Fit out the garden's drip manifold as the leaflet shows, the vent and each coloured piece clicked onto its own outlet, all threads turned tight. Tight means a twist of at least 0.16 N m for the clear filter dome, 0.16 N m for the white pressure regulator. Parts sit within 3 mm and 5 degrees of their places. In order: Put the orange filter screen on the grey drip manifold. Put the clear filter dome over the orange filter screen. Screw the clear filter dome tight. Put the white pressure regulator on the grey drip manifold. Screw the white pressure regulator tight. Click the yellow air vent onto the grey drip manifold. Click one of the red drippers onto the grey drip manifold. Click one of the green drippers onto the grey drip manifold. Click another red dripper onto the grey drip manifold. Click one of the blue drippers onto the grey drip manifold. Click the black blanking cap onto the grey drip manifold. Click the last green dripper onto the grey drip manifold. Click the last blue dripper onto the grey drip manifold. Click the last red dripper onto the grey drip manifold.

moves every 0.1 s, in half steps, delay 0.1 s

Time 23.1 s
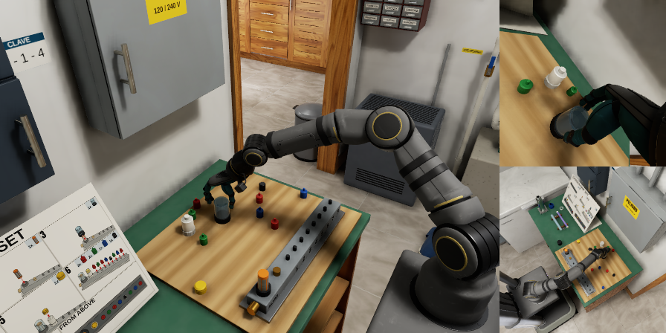C535 R478673456500600500408500540053t512507605i517572606m503572605e572598423

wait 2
Rt500503500i500498500m500497500
Rt500505500i500497500m500495500
Rt500505500
Rt500505500i500496500m500495500
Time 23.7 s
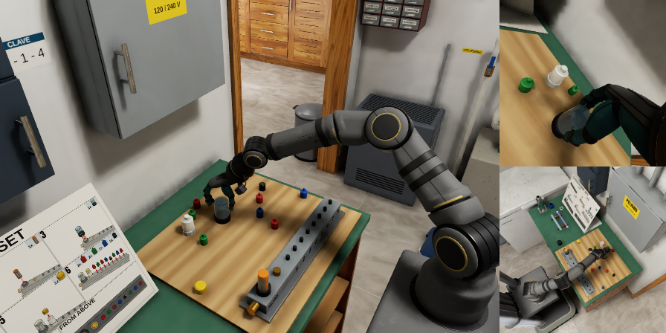C535 R478673456500600500408500540049t512509605i517571606m503570605e572598423

Rt500504500i500496500m500495500
Rt500504500i500496500m500495500
Rt500504500i500495500m500495500
Rt500499500i500495500m501500500
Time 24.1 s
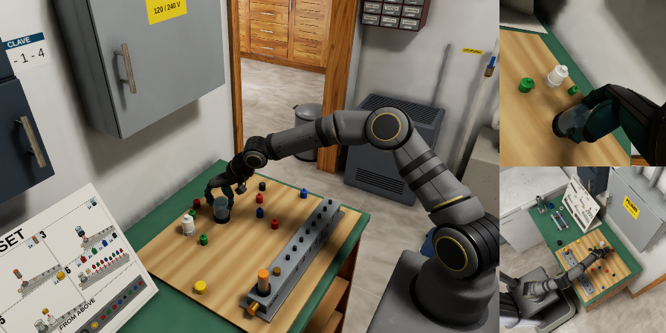C535 R478673456500600500408500540040t513513605i517567606m503564605e572598423

Ri500494500
Rt500504499i500497499m500498499
Rt501515498i500493499m500495499
Rt501519497i500491498m500494499
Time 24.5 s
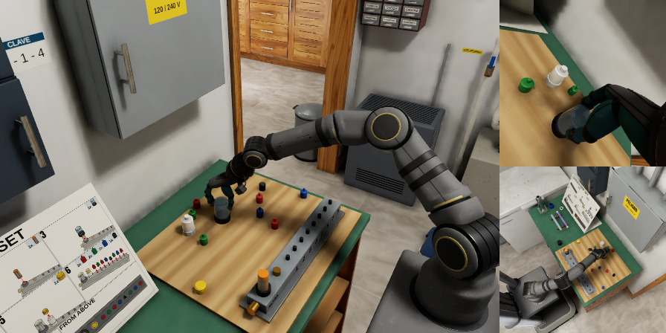C535 R478673456500600500408500540039t513511605i517562606m504564605e572598423

R502496501500498500500t501515498i500492499m500495499
R503478497500494500500t501515497i500490498m500494499e514500508
R504462489500484500500
R514454469500458500500
